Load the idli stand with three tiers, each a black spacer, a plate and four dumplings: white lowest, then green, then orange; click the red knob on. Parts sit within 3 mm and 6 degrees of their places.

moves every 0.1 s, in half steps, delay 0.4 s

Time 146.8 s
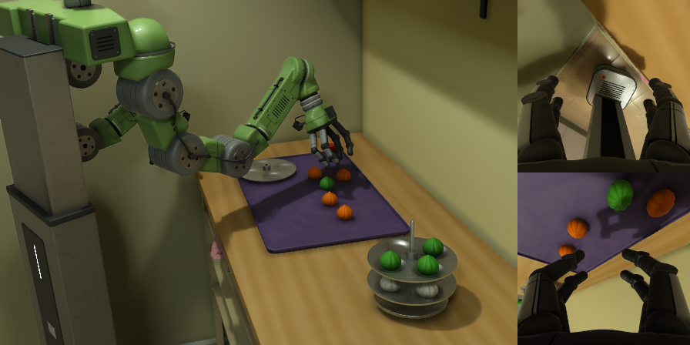C522 R544673685539587471559501581053t519465646i518534646m482534646r482466646e472656654 L426689735500600500583500444126t518574647i518426647m482426647r482574647e368653691

hold
R499500497
hold
hold
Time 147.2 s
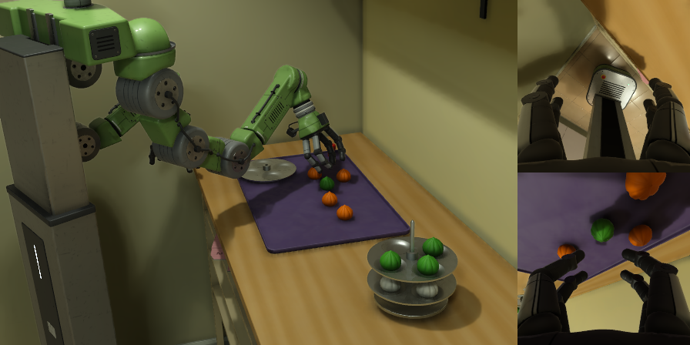C522 R540681695540587471558500581053t519465646i518534646m482534646r482466646e470659660 L426689735500600500583500444126t518574647i518426647m482426647r482574647e368653691

Re494468493
Re494468493
R500498496
hold
R500498496
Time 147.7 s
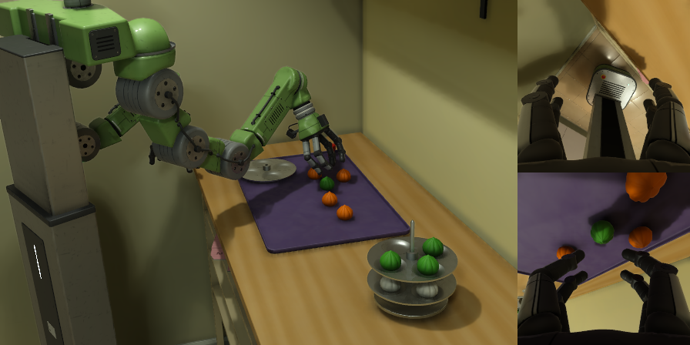C522 R540681695540587472558500581053t519465646i518534646m482534646r482466646e470659660 L426689735500600500583500444126t518574647i518426647m482426647r482574647e368653691

hold
Re494468493
Re494468493
hold
hold
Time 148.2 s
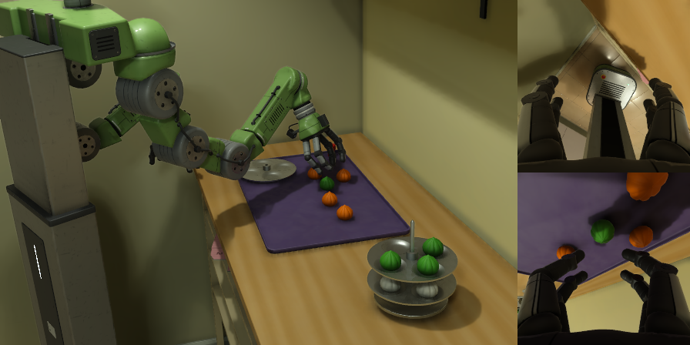C522 R540681695540587472558500581053t519465646i518534646m482534646r482466646e470659659 L426689735500600500583500444126t518574647i518426647m482426647r482574647e368653691

R498514499
R498532499
R498546499
R498550499
R498542499
R498530499
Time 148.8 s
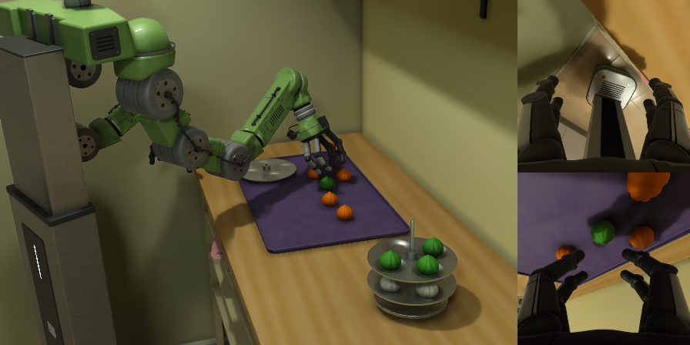C522 R540683695540587472558500581053t519465646i518534646m482534646r482466646e470660659 L426689735500600500583500444126t518574647i518426647m482426647r482574647e368653691

R499514497
hold
hold
R498498499
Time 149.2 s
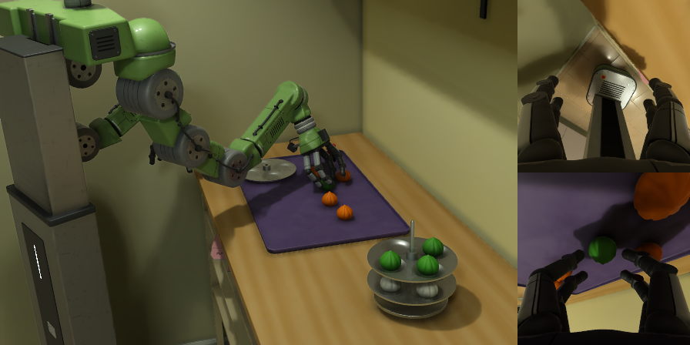C522 R541693695539587472558500581053t519465646i518534646m482534646r482466646e469664658 L426689735500600500583500444126t518574647i518426647m482426647r482574647e368653691

Rt500503500i500498500m500497500r500502500
Rt500508500i500492500m500492500r500508500
Rt500506500i500495500m500496500r500505500
Ri500494499m500494499r500506499
Rt500502500i500499500m500498500r500501500
Rt500505500i500496500m500496500r500504500
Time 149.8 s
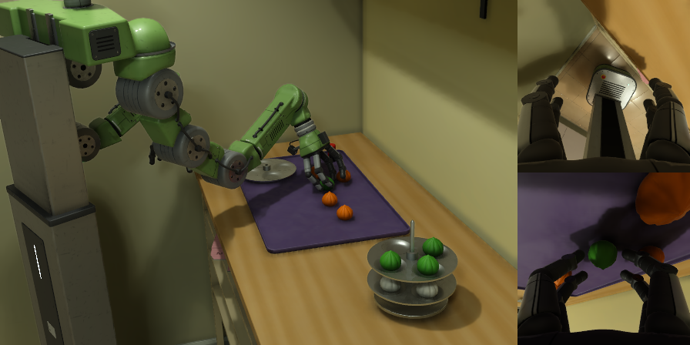C522 R540694695540587472558500581052t519466646i518534646m482534646r482466646e468664657 L426689735500600500583500444126t518574647i518426647m482426647r482574647e368653691

Rt500501500i500501501m500496501r500503501
Rt500499500m500496500r500504501
Rt500502500i500498500m500499500r500501500
Rt500505499i500494499m500497499r500503499
R499496497t500506499i500493499m500497499r500503499
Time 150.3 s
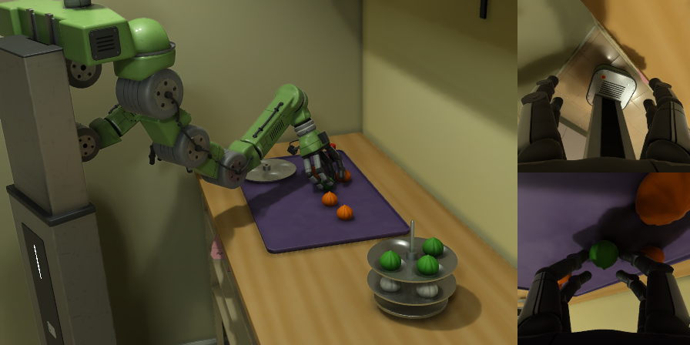C522 R540694695540587472558500581040t519473647i518529646m482526646r482473646e468664657 L426689735500600500583500444126t518574647i518426647m482426647r482574647e368653691

R499484497m500496499r500503499
R500466496i500493498
R500444485
R503430470500502500500
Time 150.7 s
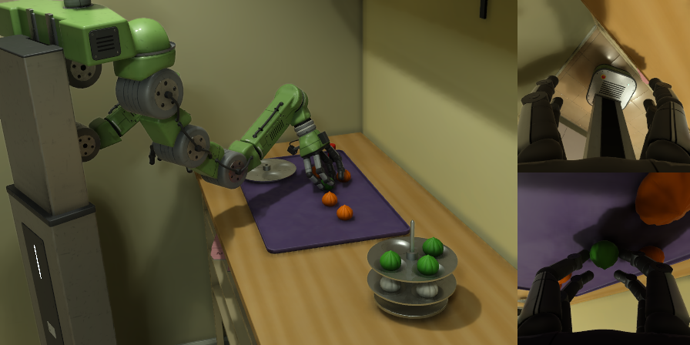C522 R540694695540587472558500581039t519474647i518529647m482523646r482476646e468664657 L426689735500600500583500444126t518574647i518426647m482426647r482574647e368653691

R508430449
R512440431500504500500
R516452410500506500500
R516460399499508502500
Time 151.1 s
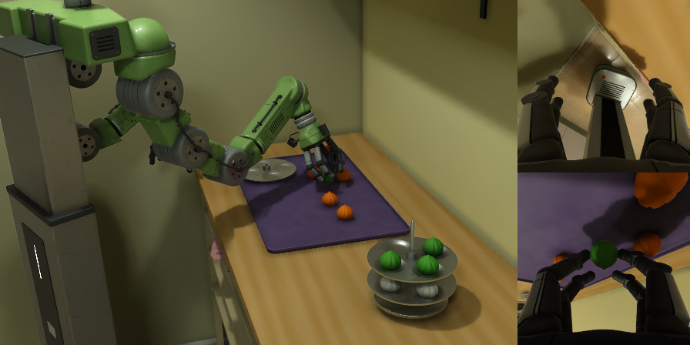C522 R541686693540587472558500581037t519474647i518527646m482520645r482478645e469663657 L426689735500600500583500444126t518574647i518426647m482426647r482574647e368653691

R518468391497510501500
R519474389498510499500
R518478391498510499500
R518478391500510500500
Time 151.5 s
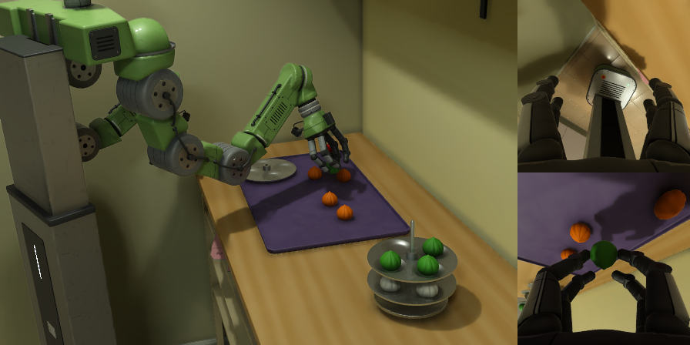C522 R544675678539588472560499580036t519474647i518527646m482520645r482478645e471660652 L426689735500600500583500444126t518574647i518426647m482426647r482574647e368653691

R518480391500510500500
R518480391498510499500
R517480393498510499500
R518478391498510499500
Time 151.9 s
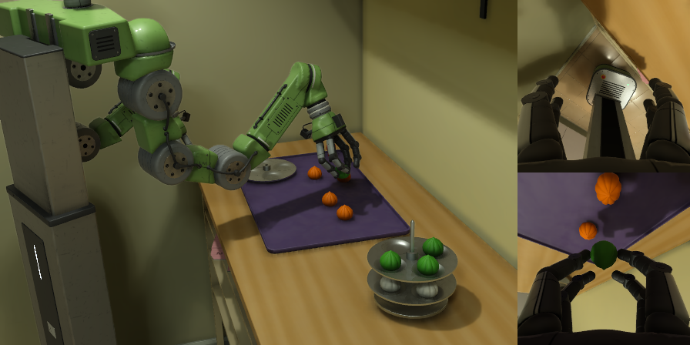C522 R547669656537588469566500576036t519475647i518527646m482520645r482478645e471658642 L426689735500600500583500444126t518574647i518426647m482426647r482574647e368653691

R518478391498510499500
R518478391500510500500t500504499i500496500
R517480393500508500500
R517478393498508499500
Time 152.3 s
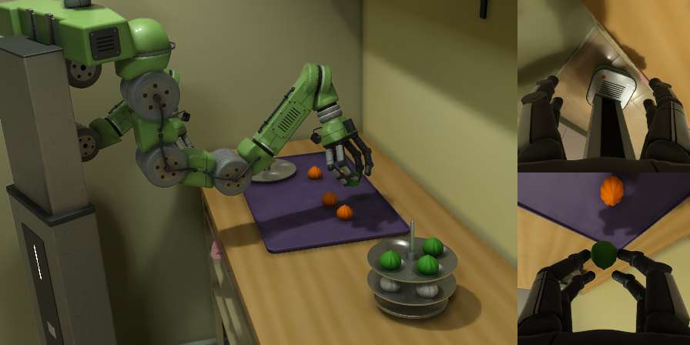C522 R551666633535588466571499571035t519475647i518526646m482520645r482478645e472658633 L426689735500600500583500444126t518574647i518426647m482426647r482574647e368653691

R517478393498510499500t500505499i500494499m500499500r500502500
R517478393500510500500
R517480393500510500500
R516478390498508499500
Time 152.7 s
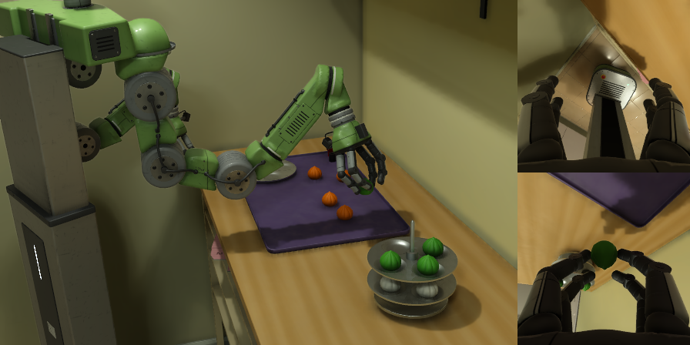C522 R555662611532588465575499566035t519475646i518527647m482520645r482478645e476656625 L426689735500600500583500444126t518574647i518426647m482426647r482574647e368653691

R516480390498508499500
R517484393498508499500
R515496401498508499500
R512506413
